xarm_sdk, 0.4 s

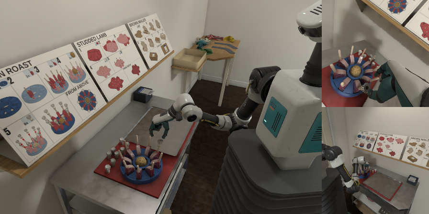R 410 -302 182, 10 9 -99, 96 -26 7, 25, tips 15 19 125, 15 75 126, 6 43 74, -10 40 66, -21 40 59. Base. Camera 507 515 884, -11 -83 -54, -99 11 3
arm.set_servo_cartesian([410.3, -302.0, 181.5, 175.8, -6.3, 75.5])
arm.set_gripper_position(223)
arm.move_thumb(14.9, 19.0, 124.7)
arm.move_index(15.2, 75.3, 125.9)
arm.move_middle(6.1, 43.1, 73.6)
arm.move_ring(-9.8, 40.3, 66.1)
arm.move_little(-21.2, 39.6, 58.8)
base.move(0.0, 0.0, 0.0)

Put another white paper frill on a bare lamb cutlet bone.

arm.set_servo_cartesian([499.3, -361.4, 159.0, 177.9, 2.2, 74.8])
arm.set_gripper_position(222)
arm.move_thumb(14.7, 19.2, 124.7)
arm.move_index(15.2, 75.6, 125.8)
arm.move_middle(6.3, 42.9, 73.4)
arm.move_ring(-9.9, 40.4, 65.3)
arm.move_little(-21.3, 38.6, 59.5)
base.move(0.2, -0.1, 0.0)
